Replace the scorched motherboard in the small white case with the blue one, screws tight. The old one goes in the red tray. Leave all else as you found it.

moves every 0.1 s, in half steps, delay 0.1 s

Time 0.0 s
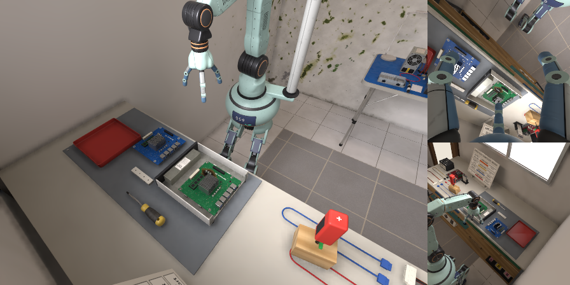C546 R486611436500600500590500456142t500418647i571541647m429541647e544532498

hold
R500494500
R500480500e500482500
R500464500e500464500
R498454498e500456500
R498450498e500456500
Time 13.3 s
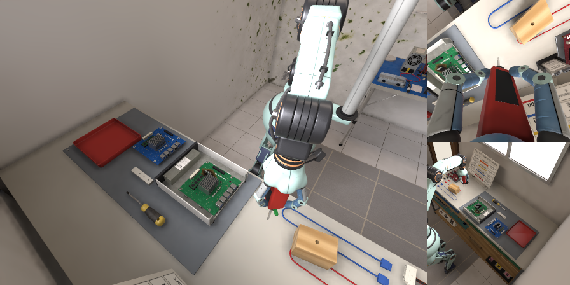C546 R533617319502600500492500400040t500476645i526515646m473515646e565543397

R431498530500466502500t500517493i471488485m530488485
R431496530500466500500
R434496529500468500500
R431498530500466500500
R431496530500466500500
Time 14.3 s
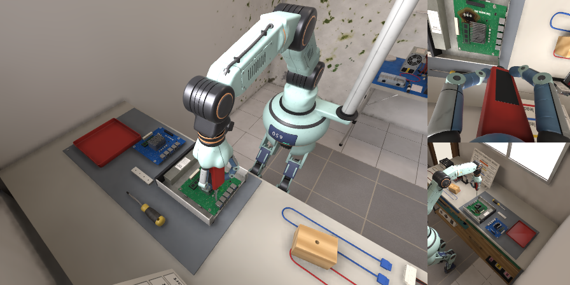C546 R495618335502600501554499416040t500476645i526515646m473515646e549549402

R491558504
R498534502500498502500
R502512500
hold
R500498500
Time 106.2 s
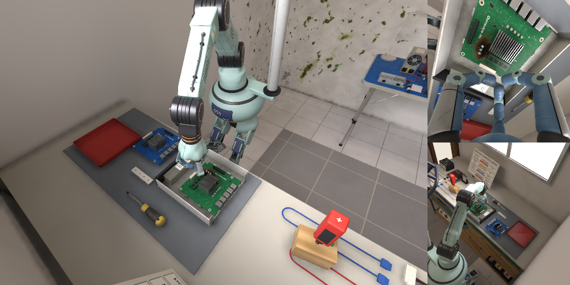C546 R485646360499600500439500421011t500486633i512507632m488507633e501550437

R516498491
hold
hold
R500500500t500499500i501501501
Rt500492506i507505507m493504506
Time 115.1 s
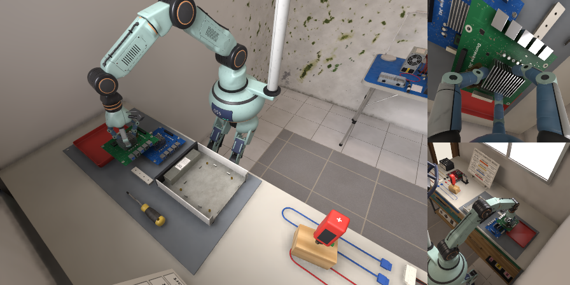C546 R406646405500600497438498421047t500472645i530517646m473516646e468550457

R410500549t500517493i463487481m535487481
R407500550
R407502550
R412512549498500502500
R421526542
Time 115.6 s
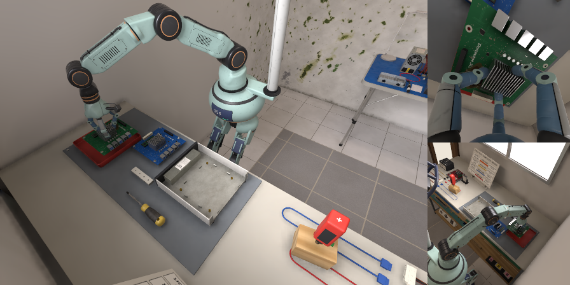C546 R380647418500600497438498421047t500472645i530517646m473516646e454560462

R450536527
R479540512
R495526503t500516494m536488481
hold
hold
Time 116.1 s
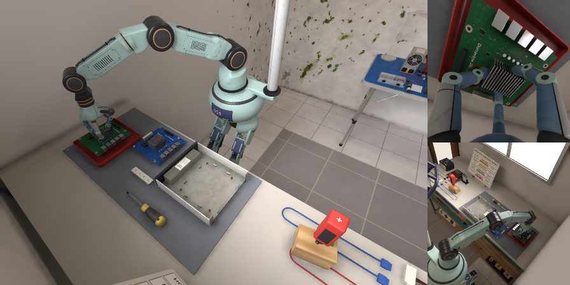C546 R371656424499600496438497421047t500472645i530517646m473516646e446571464

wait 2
Rt500515494i463488481
R500500500
R500516500
R500530500
R500530500t500514495m536489481
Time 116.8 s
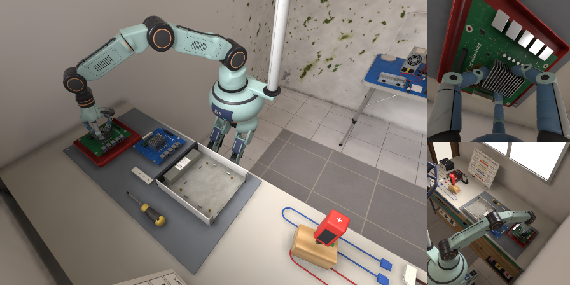C546 R371657424499600496438497421047t500472645i530517646m473516646e446571464

R502524500
R502516500
R500510500
R500506500
R500502500
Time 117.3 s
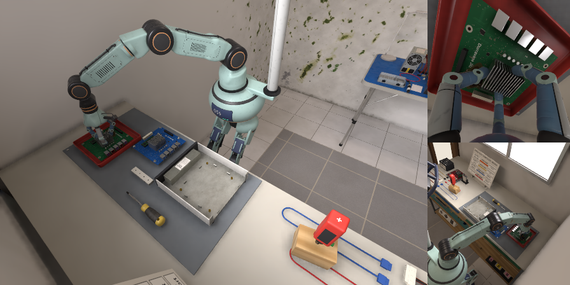C546 R371664424499600496438497421047t500472645i530517646m473516646e445574463

R500500500
Rt500513495i462489481m537490481
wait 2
R500502500t500506498i480492493m519493493
Rt500500501i499500500m501500500
Rt500498500i502501500m498501500
Rt500496500i503502500m497502500
Rt500488500i508505500m492505500
Rt500477500i518511500m482511500
Rt500481500i514508500m485509500
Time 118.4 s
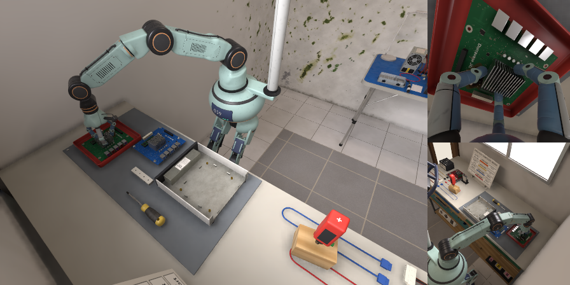C546 R371664424499600496438497421056t500466646i534519646m469518646e445574463

Rt500489500i507504500m490506500
hold
hold
hold
R500496500i499500500
R500490500
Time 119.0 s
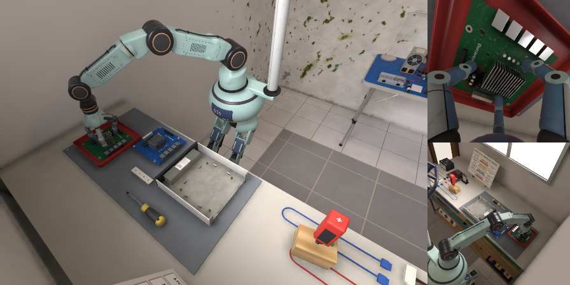C546 R371664424499600496438497421089t500448646i546526646m454526646e445574463

R500480500
R500468500
R500454500
R517446497
R546442492502500500500
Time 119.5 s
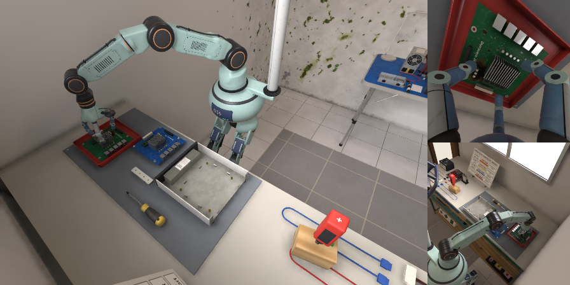C546 R372656424499600496438496421089t500448646i546527646m454526646e446571464

R580454486502500498500t500499500
R603478482502500498500
R615494480
R617500481502502498500
R619500481
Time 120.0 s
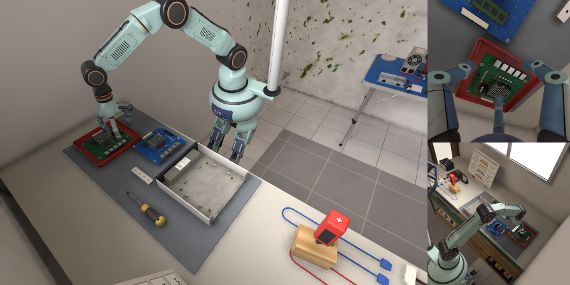C546 R397648419499600498438497422089t500447646i546527646m454527646e461551464

R619498481503500496500
R611498482
R597500483502500498500
R576502487
R552504491
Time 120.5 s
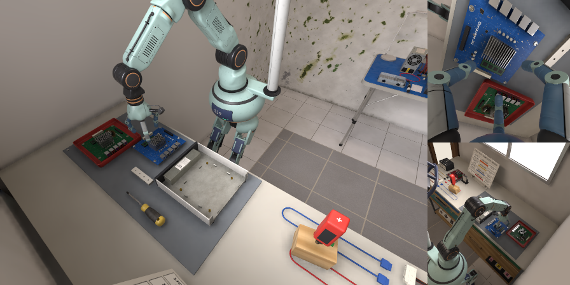C546 R427648414499600500438499422089t500447646i546527646m454527646e478538464

R529506495
hold
hold
hold
hold
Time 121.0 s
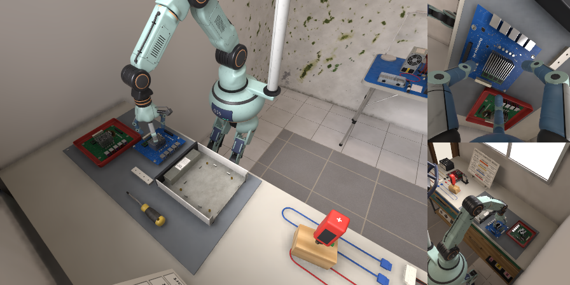C546 R432649413500600500438500422089t500447646i546527646m454527646e481537464

hold
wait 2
R502528502
R502554502
R502552502
R500536500
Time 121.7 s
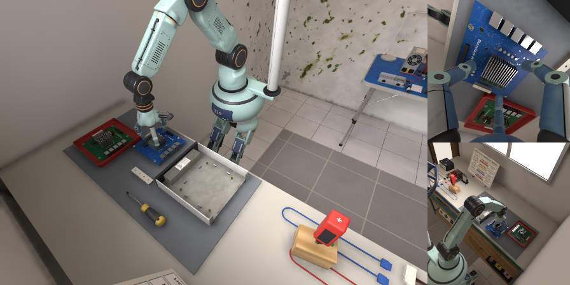C546 R432657414500600500438500422089t500447646i546527646m454527646e479539462

R500524500
R500518500
R500510500
hold
hold
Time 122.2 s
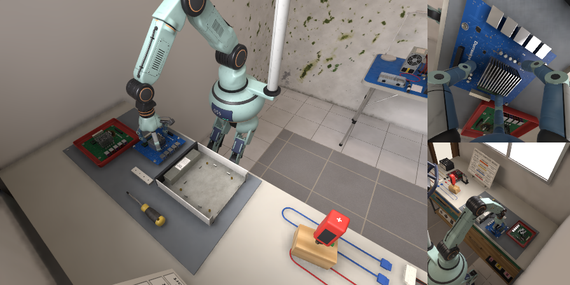C546 R432662414500600500438500422089t500447646i546527646m454527646e477541460

hold
Rt500506500i496497500m505497500
hold
Ri496497500
Rt500505500i496498500m504497500
Rt500505500i496498500m504497500
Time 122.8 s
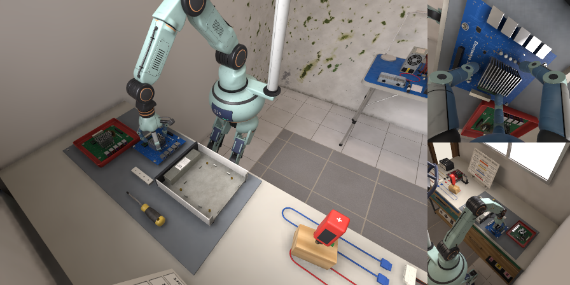C546 R432662414500600500438500422079t500453646i542524646m459524646e477541460

Ri496498500m504497500
Rt500504500i496498500m504498500
Rt500504500i496498500m504498500
Rt500504500i496498500m504498500
Rt500504500i496498500m504498500
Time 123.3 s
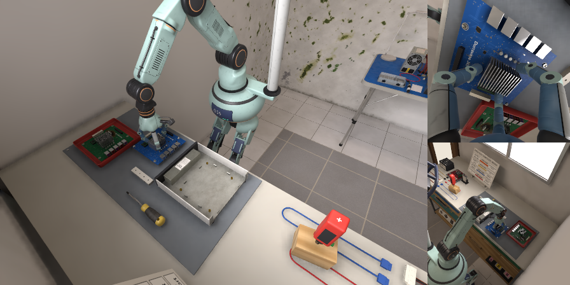C546 R432662414500600500438500422066t500460646i537521647m464520646e477541460

Rt500504500i496498500m504498500
Rt500504500i496497500m504498500
Rt500504500i496497500m504498500
Rt500499500i496497500m504498500
Ri500501500m504498500
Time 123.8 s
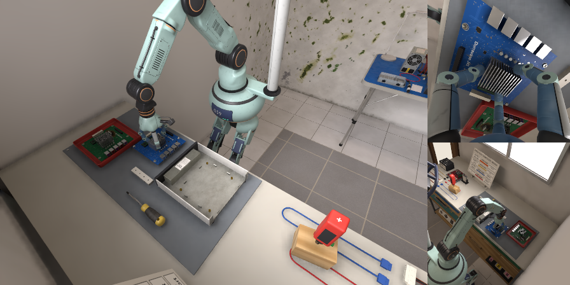C546 R432662414500600500438500422056t500464646i532518647m470518646e477541460

Rm501500500
Rt500511498i487493496m512493496
Rt500522493i473485489m524486489
Rt500529489i465480482m533481482
R500496500
R500492500
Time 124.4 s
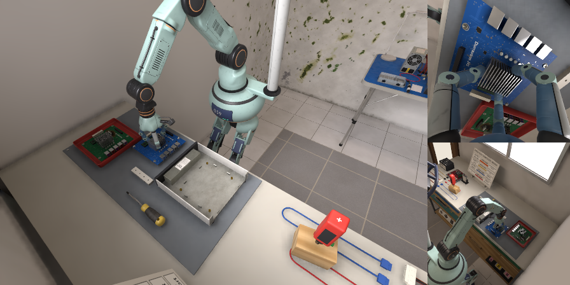C546 R432662414500600500438500422050t500466646i530517646m472515646e477541460

R500482500m532483482
R500472500
R500460500t500525490
R500448500
R498446500
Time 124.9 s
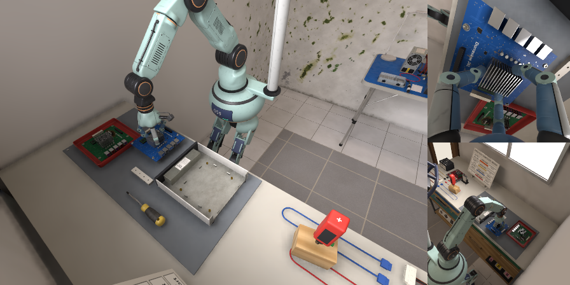C546 R432655414500600500438500422050t500467646i530517646m473515646e479539462

R498456500
R500470498i466483482
hold
R500496500
hold
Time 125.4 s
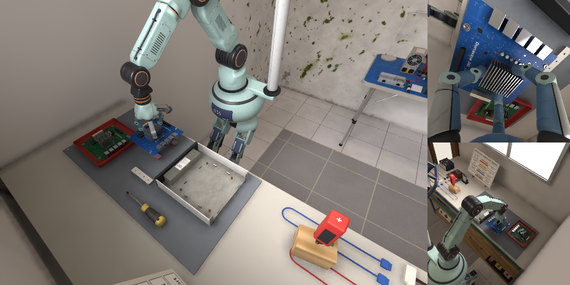C546 R432647413500600500438500422050t500467646i530517646m472515646e482536465

hold
hold
R519498483
R539498462
R559498446
R571498436i466483482m533484482
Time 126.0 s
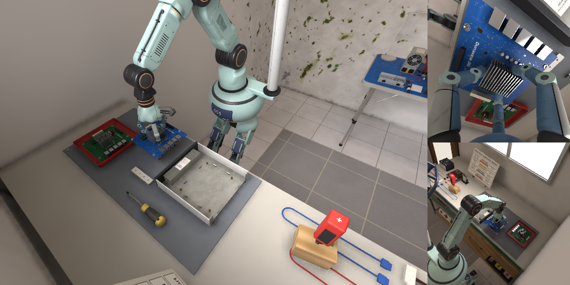C546 R438647408500600500438500422050t500467646i530517646m472515646e483536464

R576498431
R576500431
R576500431
R573498432
R576498431
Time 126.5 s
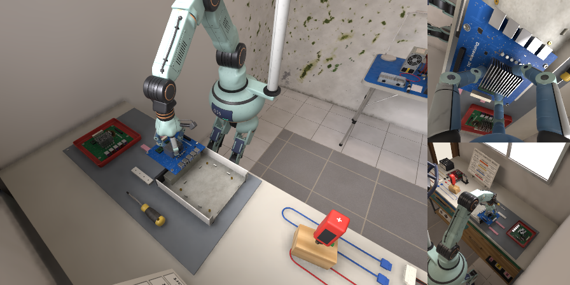C546 R458647389499600500438500422049t500468646i530517646m473516646e490538456

R576498431
R576498431498500498500
R576498431i465484482m533484482
R576500431
R571502434
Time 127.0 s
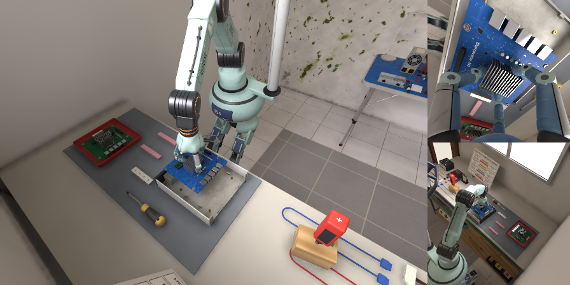C546 R479647369500600500437500422049t500468646i530517646m473516646e497544445

R554516449
R536530468
R517532485
R503526496
R498514502
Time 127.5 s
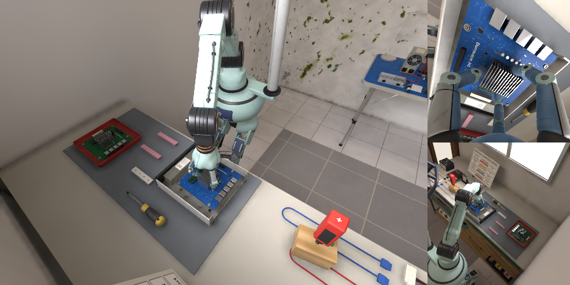C546 R490653359500600500437500422049t500469646i530517646m473516646e502552436

Ri464484482m534485482
R500498500
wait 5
Rt500522491i464484481
hold
hold
R502512502498500500500
R502524502m535485481
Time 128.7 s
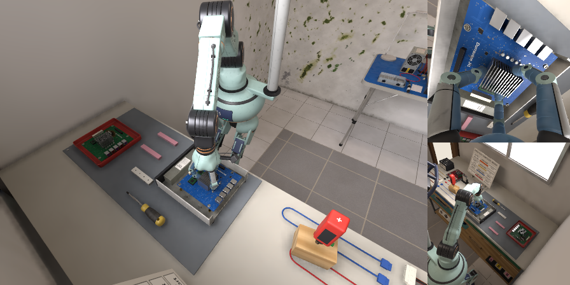C546 R490654359500600499438500422049t500469645i530518646m473516646e502552435

R502524502
R500516500
R500512500
R500510500
R500506502
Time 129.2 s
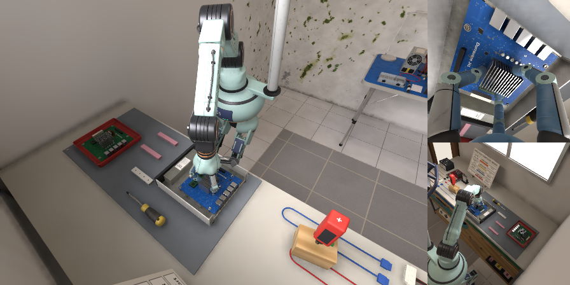C546 R490660359500600499438499422049t500469645i530518646m473516646e501554434

R500504502t500521492i463485481m534486482
R500504500
Rm535486481
R500500500
hold
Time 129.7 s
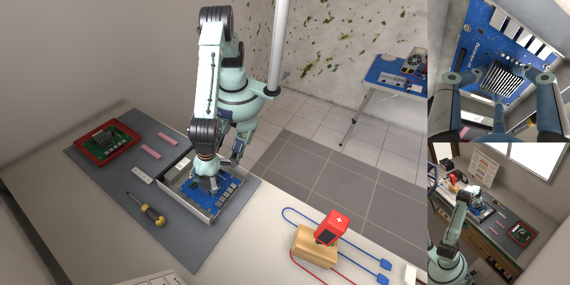C546 R490662359500600499438499422049t500469645i530518646m473516646e501555433

Rt500520492i464485482m534487483
hold
hold
R500502500i463485481m535486482
R500504500
R500504500500500500500
Rt500519492i464486482m534487482
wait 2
Rt500510497i480492493m519493493
R500506500t500499500i500499500m501500500
Rt500498500i502501500m499501500
Rt500496500i503502500m497502500
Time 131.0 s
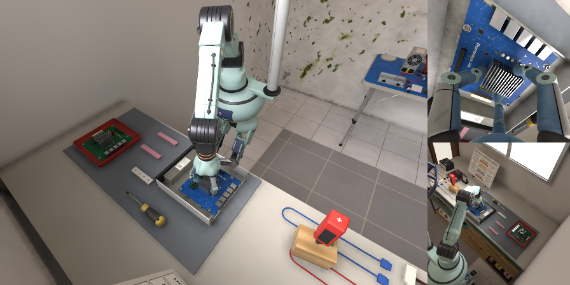C546 R490662359500600498438499422052t500468646i531519646m471517646e501555433

R500504500t500489500i508505500m491505500
Rt500482501i515509500m483510500
Rt500485501i511506500m486508500
Ri506503500m492504500
hold
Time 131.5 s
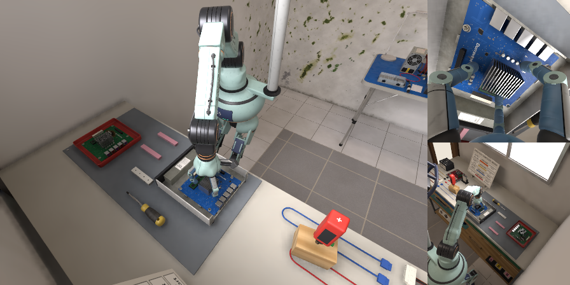C546 R490663359500600498438499422085t500451646i544526647m456526646e501555433

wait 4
R500498500
R500490500
R500480500
R500456500
R500424500
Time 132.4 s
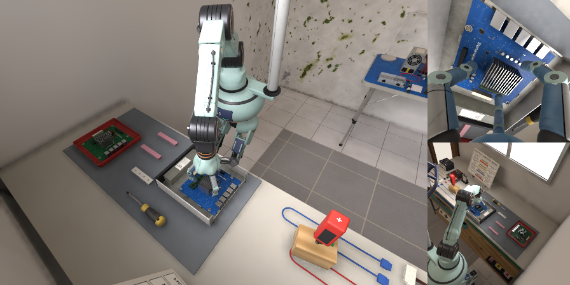C546 R490659359500600498438499422086t500449647i544526647m456526646e501554434

R500426500
R500462500
hold
hold
hold
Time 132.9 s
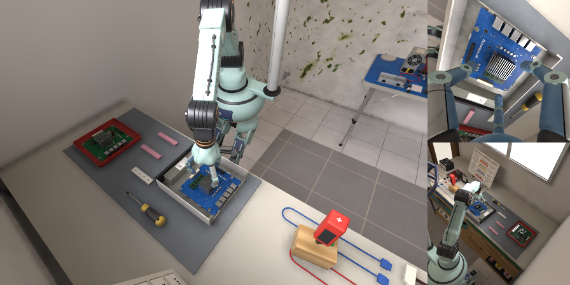C546 R490648359500600498438499422086t500449647i544526647m456526646e502549438

hold
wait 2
R480484543
R459468588
R450460607
R450460607
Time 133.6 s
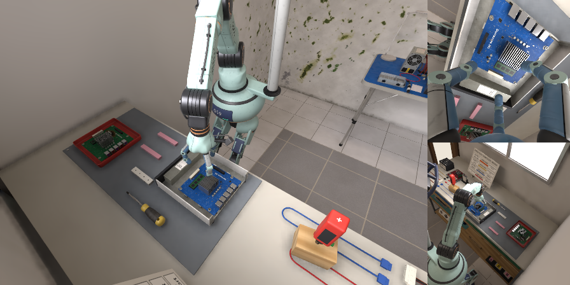C546 R484644371500600498438498422086t500449647i544526647m456526646e501543445

R450462605
R450462605
R450462605
R454464597
R473478560
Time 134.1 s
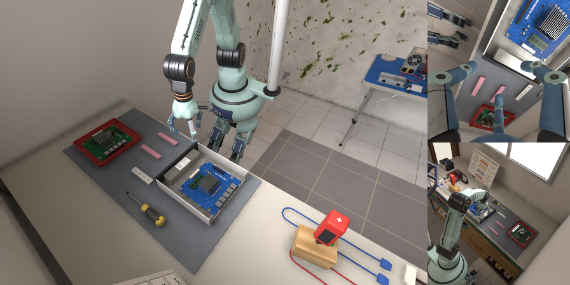C546 R471633400500600497438498422086t500449647i544526647m456526646e500528468

R492494519
hold
hold
hold
B500502500
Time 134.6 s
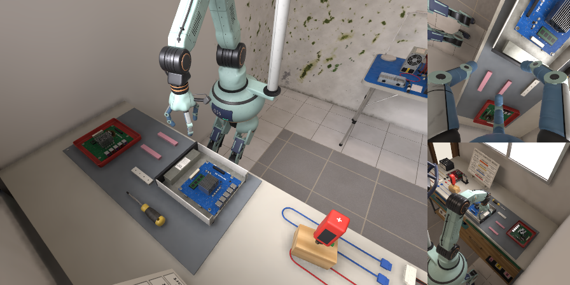C546 R469632405500600498438499422086t500449647i544526647m456526646e500525474

B500505500
R500500498 B499509500
B499513500
B499516500
B499519500
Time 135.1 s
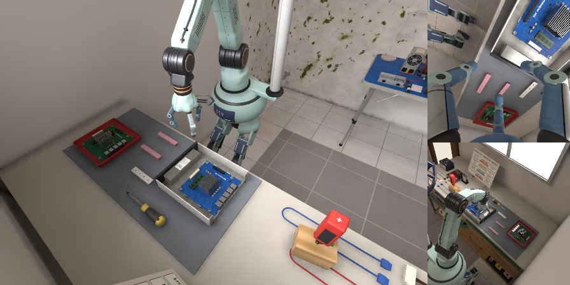C546 R473632403500600498438499422086t500449647i544526647m456526646e503525471

B498522500
B498525500
B498527500
B498530500
B498532500
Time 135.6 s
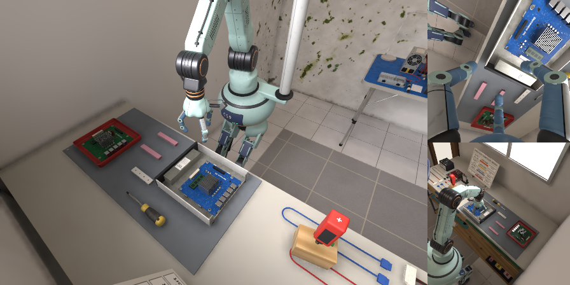C546 R484632395500600498438499422086t500449647i544526647m456526646e514525464

B498533500
B498535500
B497537500
B497537500
B497538500
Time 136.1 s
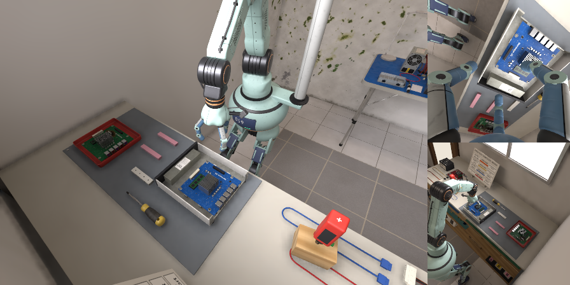C546 R500632384500600498438499422086t500449647i544526647m456526646e529525454

B498538500
B498538500
B497537500
B497536500
B497535500
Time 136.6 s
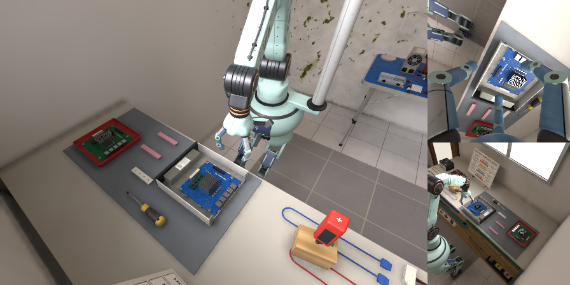C546 R517632372500600499438499422086t500449647i544526647m456526646e547525442

B498534500
B498533500
B498531500
B498528500
B498525500
